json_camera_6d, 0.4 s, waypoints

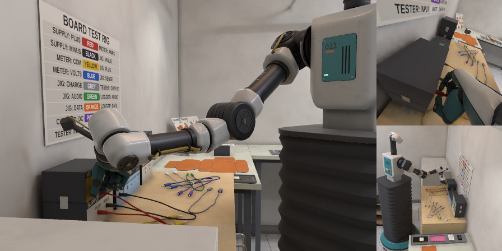R -224 176 781, -34 93 14, 17 -8 98, 3, tips 17 35 106, 18 62 108, 6 45 63, -10 43 56, -22 42 51. Base. Camera 1198, -1 -100 -8
{"arm": {"position": [-0.224, 0.176, 0.781], "rotation": [-0.925, -0.355, 0.134, 0.173, -0.081, 0.982], "gripper": 0.003, "thumb": [0.017, 0.035, 0.106], "index": [0.018, 0.062, 0.108], "middle": [0.006, 0.045, 0.063], "ring": [-0.010, 0.043, 0.056], "little": [-0.022, 0.042, 0.051]}, "base": [0.000, 0.000, 0.000]}

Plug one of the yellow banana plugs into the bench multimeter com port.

{"arm": {"position": [-0.210, 0.156, 0.777], "rotation": [-0.926, -0.354, 0.133, 0.172, -0.081, 0.982], "gripper": 0.005, "thumb": [0.018, 0.033, 0.106], "index": [0.018, 0.062, 0.108], "middle": [0.006, 0.044, 0.072], "ring": [-0.010, 0.041, 0.062], "little": [-0.021, 0.039, 0.058]}, "base": [0.000, 0.000, 0.000]}
